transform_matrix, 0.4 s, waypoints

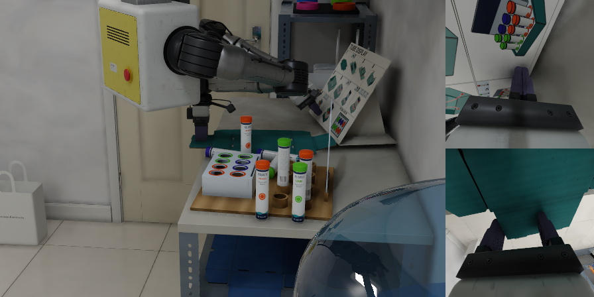R 225 99 873, -8 -12 -99, -53 -84 14, 62. L 673 41 903, 56 -26 -79, -73 29 -62, 0. Base. Camera -741 -1607 1528, 49 80 -34, 85 -52 0
right matrix: 0.845 -0.530 -0.079 0.225 -0.535 -0.836 -0.121 0.099 -0.002 0.145 -0.989 0.873; gripper: 0.062
left matrix: -0.387 -0.732 0.561 0.673 -0.922 0.287 -0.262 0.041 0.031 -0.618 -0.785 0.903; gripper: 0.000
base: 0.000 0.000 0.000

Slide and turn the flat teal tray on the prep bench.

right matrix: 0.842 -0.534 -0.081 0.227 -0.540 -0.832 -0.126 0.094 0.000 0.150 -0.989 0.872; gripper: 0.060
left matrix: -0.377 -0.734 0.564 0.678 -0.926 0.284 -0.250 0.042 0.023 -0.617 -0.787 0.903; gripper: 0.005
